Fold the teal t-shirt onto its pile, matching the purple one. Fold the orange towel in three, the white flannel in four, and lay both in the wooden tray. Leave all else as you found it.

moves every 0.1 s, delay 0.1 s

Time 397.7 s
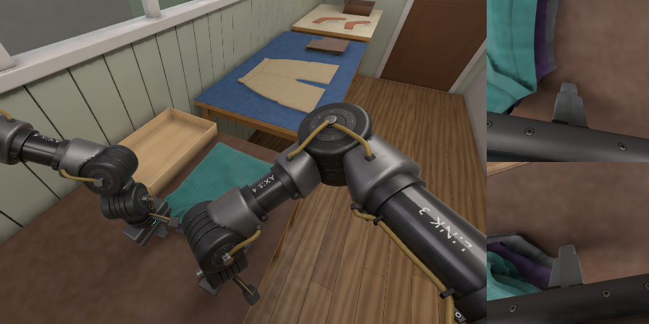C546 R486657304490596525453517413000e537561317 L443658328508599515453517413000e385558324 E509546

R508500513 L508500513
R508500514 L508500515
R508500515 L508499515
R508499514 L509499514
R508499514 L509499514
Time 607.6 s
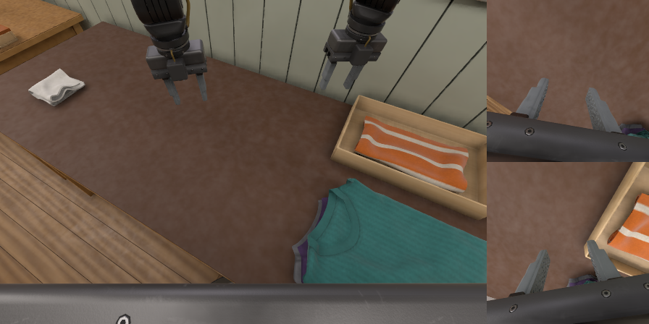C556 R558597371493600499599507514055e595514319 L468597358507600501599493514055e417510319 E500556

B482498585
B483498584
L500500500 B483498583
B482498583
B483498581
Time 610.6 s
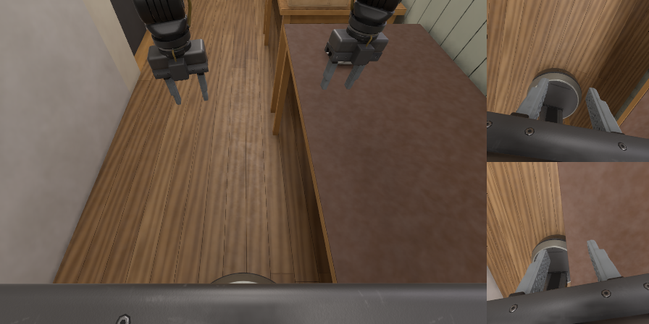C556 R559597371493600499599507514055e596514320 L469597359507600501599493514055e418510320 E500556

B557501505
B561501505
B564501504
B567501503
B567501502
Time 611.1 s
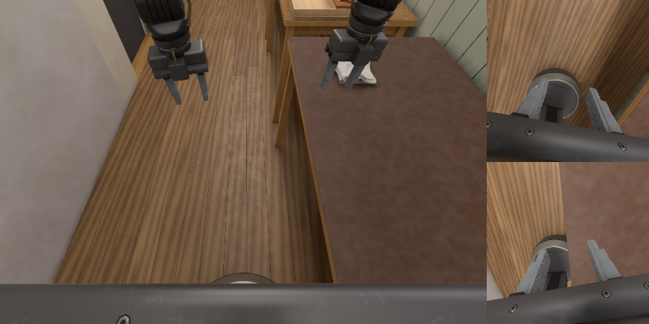C556 R559597371493600499599507514055e596514319 L469597358507600501599493514055e418510319 E500556

B569501501
B568501500
B567501500
B562501499
B560501499
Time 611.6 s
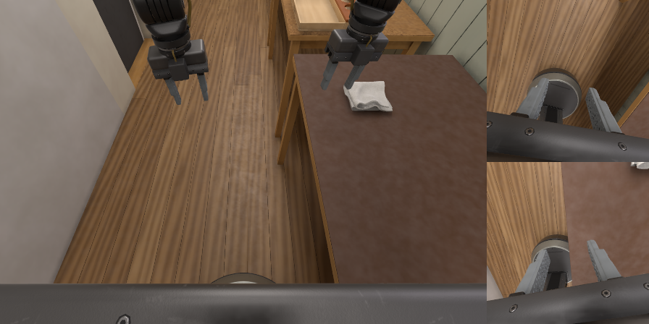C556 R559597371493600499599507514055e596513319 L469597358507600501599493514055e418510319 E500556

B555501498
R500499498 B551500498
B545500498
B538500500
B531501500
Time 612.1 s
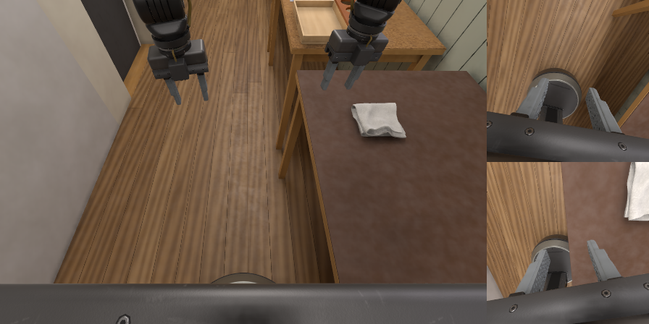C556 R559597371493600499599507514055e595513319 L469597358507600501599493514055e418510318 E500556

B523500499
B515500498
B508500499
B504500496
B506500486
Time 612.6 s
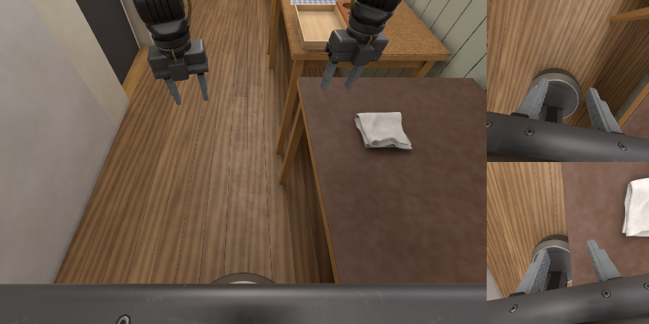C556 R559597371493600499599507514055e596514319 L469597358507600501599493514055e418510319 E500556

B512500473
L502501502 B519500461
R503503503 B524499451
B529499440
R503500500 L502500500 B532498433
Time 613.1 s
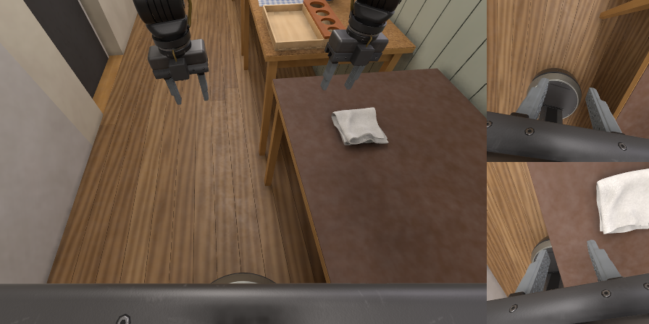C556 R559597371493600499599507514055e596514319 L469597359507600501599493514055e418510319 E500556

R502500499 L502499500500501500500 B534498429
B536498425
B536498426
B536498426
B534498430
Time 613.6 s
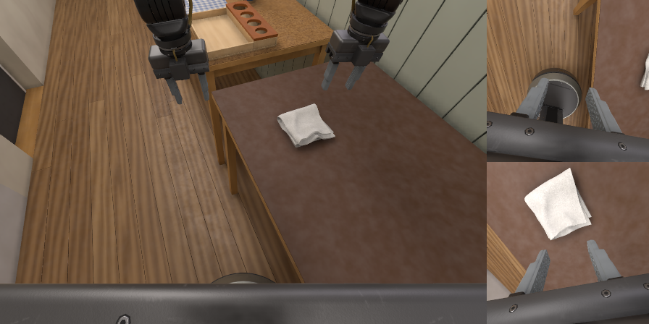C556 R559597371493600499599507514055e596514319 L469597359507600501599493513055e418510319 E500556

L500499498 B531498434
B527498443
B523499454
B518499465
R497499499 L497500499 B511499477
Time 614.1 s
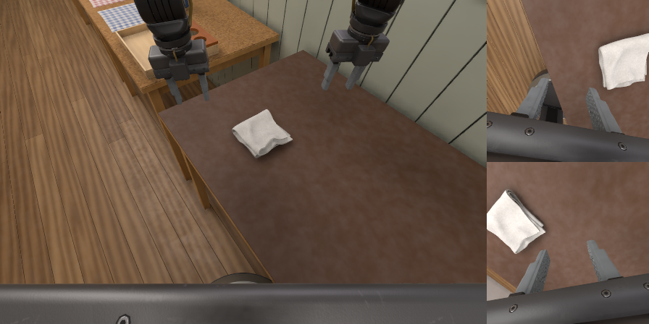C556 R559597371493600499599507514055e596514319 L469597358507600501599493513055e418510319 E500556

B505500489
R497498498 L498499497500499500500
R498498499 L498498498
hold
L500500501
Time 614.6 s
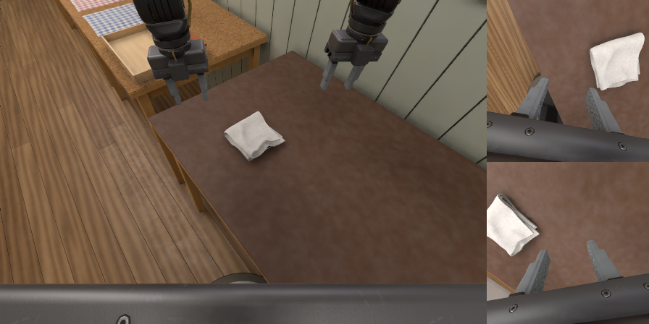C556 R559597371493600499599507514055e596514320 L469597359507600501599493514055e418510320 E500556

hold
hold
hold
L505505500500497499500
L512512500501494499503
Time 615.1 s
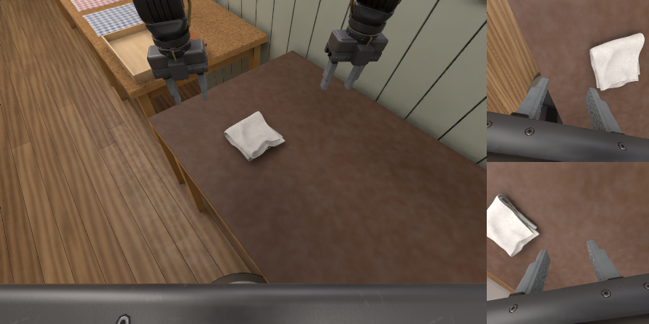C556 R559597371493600499599507514055e596514320 L470597359507600501598493516055e418511320 E500556

L519519501501491498500
L524522501501488498504
L525524501501487498500
L526524500501487497500
L526525500501487497500
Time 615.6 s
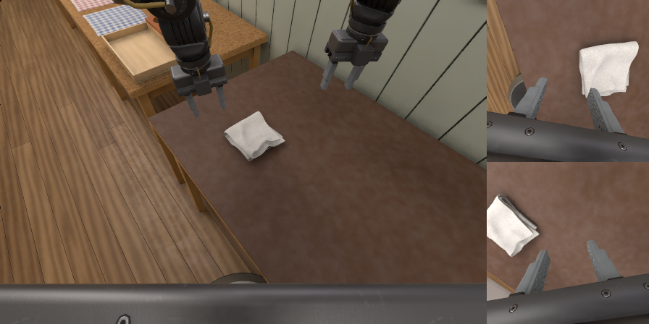C556 R559597371493600499599507514055e595514320 L481609359510599504593489535059e424520325 E500556

L525524501501487497503
L525524501502487497500
L525524501502487498500
L523522501501488498500
L521519501501490498500
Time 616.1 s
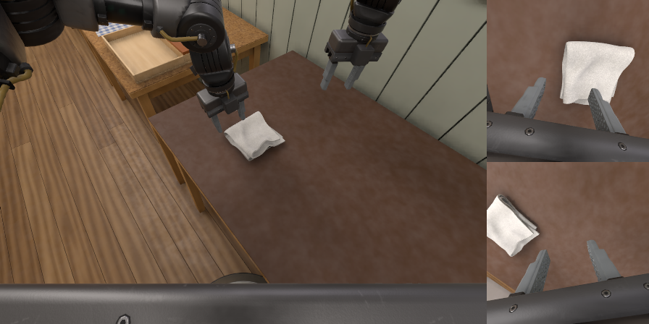C556 R559597371493600499599507514055e595514320 L494621360513599509582485555062e433531329 E500556

L515515500501492498500
L510510500501495498500
L505505500501497499500
hold
hold
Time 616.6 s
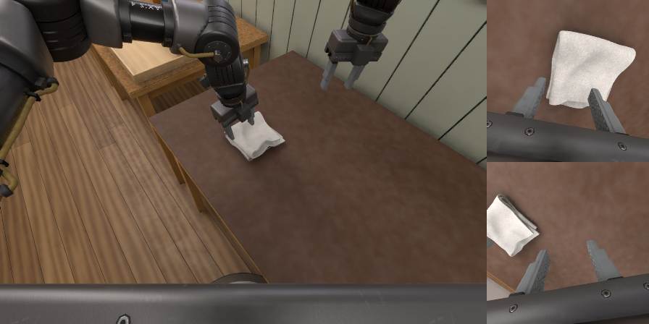C556 R559597371493600499599507514055e596514320 L499626360514598511577482562062e436535330 E500556

hold
L500504500
L500510501e503505501
L500517501e502507501
L500521500
L501523500
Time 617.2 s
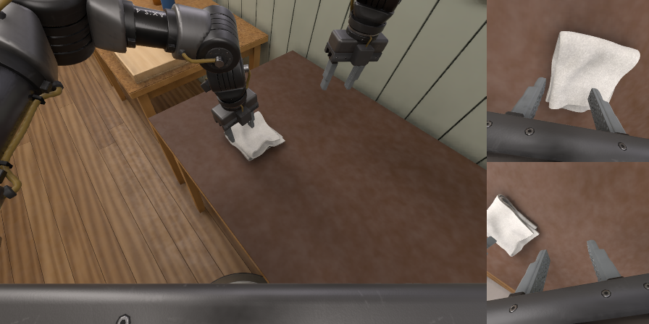C556 R559597371493600499599507514055e596514320 L499630360514598511577482561062e437538331 E500556

L501522500
L500520501501500499500
L500518500
L500513500
L500509500
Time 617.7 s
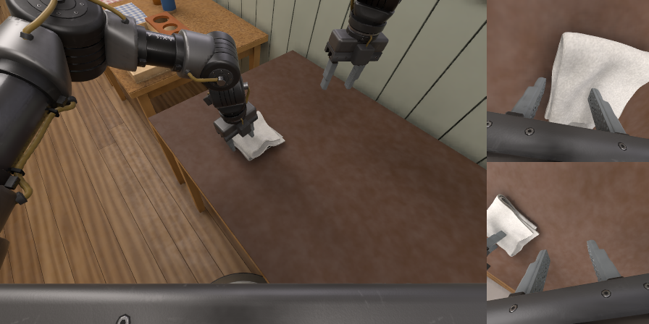C556 R559597371493600499599507514055e596514319 L499641360515598512577481561062e438546331 E500556

L500504500
hold
hold
L501501500500500499493
L502501501501500499487
